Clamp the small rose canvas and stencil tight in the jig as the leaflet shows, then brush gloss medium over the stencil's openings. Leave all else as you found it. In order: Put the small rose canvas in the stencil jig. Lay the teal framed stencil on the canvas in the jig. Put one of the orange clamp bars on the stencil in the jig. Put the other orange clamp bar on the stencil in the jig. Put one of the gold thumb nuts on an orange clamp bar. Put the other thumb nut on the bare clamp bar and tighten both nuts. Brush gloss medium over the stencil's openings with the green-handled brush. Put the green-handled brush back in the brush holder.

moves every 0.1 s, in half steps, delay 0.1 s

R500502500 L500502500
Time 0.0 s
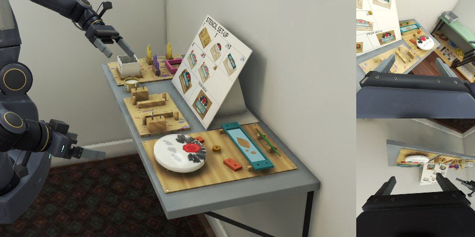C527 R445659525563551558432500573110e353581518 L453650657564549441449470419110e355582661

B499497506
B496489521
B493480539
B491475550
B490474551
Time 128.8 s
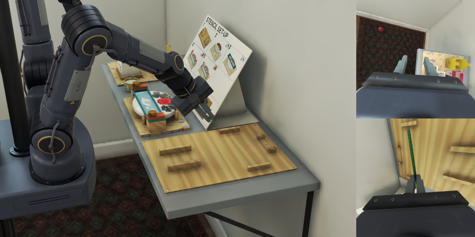C527 R529679593547583528420554473005e458593526 L404667759508584554592473528045e380579662

R596536528525490532500 L499500498
R598532531522486531500e618626476
R593528530518484527500e607634494
R589526527514482524500e594632523
R576530524511488519500e574610545
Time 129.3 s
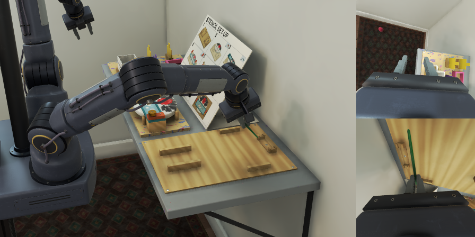C527 R555687601518586548410534473005e487626524 L404667759508584554592473528045e380579662

R562540520509500516500e554592550
R540542514505504509500e532564537
R519540505502504503500e518538520
R505526501500502500500
hold
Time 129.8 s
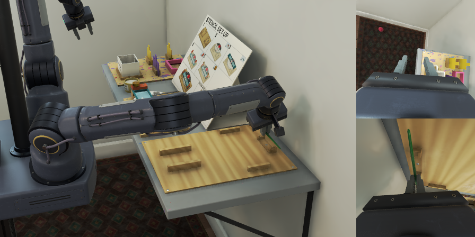C527 R567697605508584554407526473005e496642532 L404667759508584554592473528045e380579662

hold
hold
hold
hold
hold
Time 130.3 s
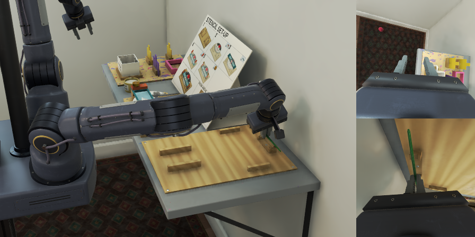C527 R567698605508584553407526473005e496642532 L404667759508584554592473528045e380579662

R500500500
hold
hold
R497500499
hold
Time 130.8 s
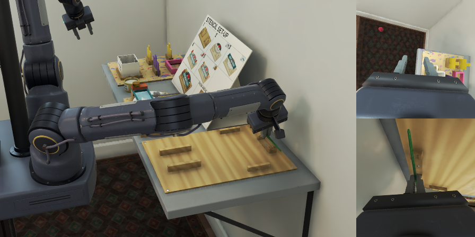C527 R567698605508584553407526473005e496642532 L404667759508584554592473528045e380579662

hold
hold
hold
hold
hold
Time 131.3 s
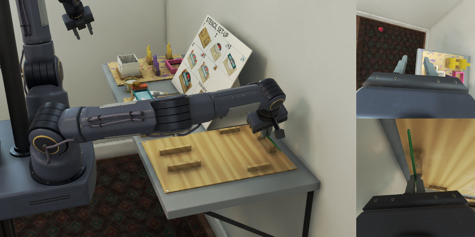C527 R567697605508584553407526473005e496642532 L404667759508584554592473528045e380579662

hold
hold
hold
hold
hold
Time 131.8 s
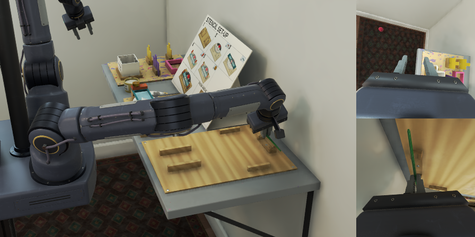C527 R567697605508584553407526473005e496642532 L404667759508584554592473528045e380579662

hold
hold
hold
hold
hold
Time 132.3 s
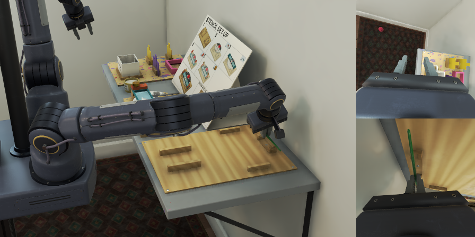C527 R567697605508584553407526473005e496642532 L404667759508584554592473528045e380579662

hold
hold
hold
hold
hold
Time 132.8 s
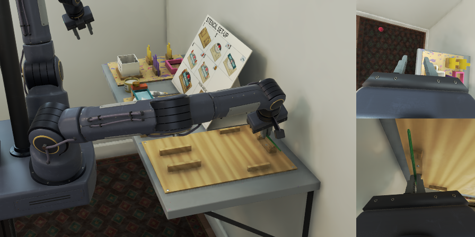C527 R567697605508584553407526473005e496642532 L404667759508584554592473528045e380579662

hold
hold
hold
hold
hold
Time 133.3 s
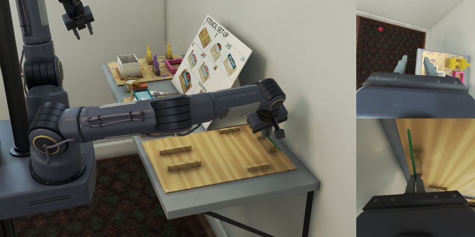C527 R567697605508584553407526473005e496642532 L404667759508584554592473528045e380579662

hold
hold
hold
hold
hold
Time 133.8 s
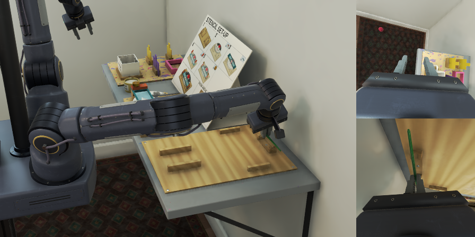C527 R567697605508584553407526473005e496642532 L404667759508584554592473528045e380579662

hold
hold
hold
hold
R496476498
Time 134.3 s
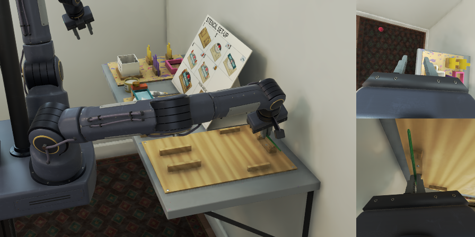C527 R567697605508584553407526473005e496642532 L404667759508584554592473528045e380579662

R489450497499498498500
R461438488497494495500
R431442475492488491500
R407456466489484485500
R392470465487480485500
